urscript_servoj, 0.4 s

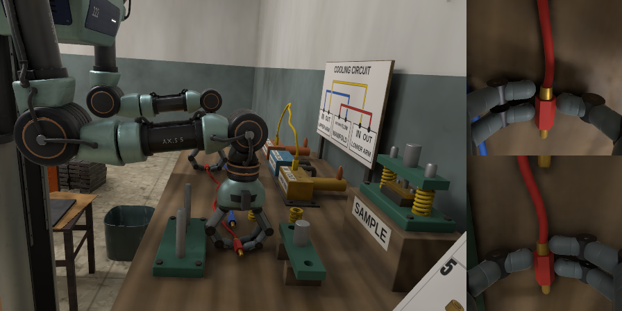R joints 0 -1 99 -1 -98 -5, 420 -233 -1, 1 0 -100, 100 8 1, 14, tips 0 -18 129, 12 12 130, -12 16 130. L joints -8 1 107 1 -99 5, 373 241 -1, 0 0 -100, -100 -8 0, 17, tips 0 19 129, 12 -16 130, -12 -16 130. Torso joints 786. Base. Camera 334 -788 339, 11 96 -26, 99 -10 7
servoj([0.0046, -0.0191, 1.7197, -0.0236, -1.7167, -0.0849]) # right
rq_move(226) # right
set_thumb([0.000, -0.018, 0.129]) # right
set_index([0.012, 0.012, 0.130]) # right
set_middle([-0.012, 0.016, 0.130]) # right
servoj([-0.1382, 0.0117, 1.8665, 0.0118, -1.7275, 0.0824]) # left
rq_move(220) # left
set_thumb([0.000, 0.019, 0.129]) # left
set_index([0.012, -0.016, 0.130]) # left
set_middle([-0.012, -0.016, 0.130]) # left
set_torso([0.786])
set_base([0.000, 0.000, 0.0000])

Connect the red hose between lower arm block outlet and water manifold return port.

servoj([0.0033, -0.0189, 1.7135, -0.0236, -1.7155, -0.0847]) # right
rq_move(255) # right
set_thumb([0.000, -0.009, 0.125]) # right
set_index([0.012, 0.007, 0.127]) # right
set_middle([-0.012, 0.009, 0.127]) # right
servoj([-0.1390, 0.0120, 1.8636, 0.0115, -1.7241, 0.0823]) # left
rq_move(225) # left
set_thumb([0.000, 0.019, 0.130]) # left
set_index([0.012, -0.008, 0.130]) # left
set_middle([-0.012, -0.016, 0.131]) # left
set_base([0.000, 0.000, -0.0002])
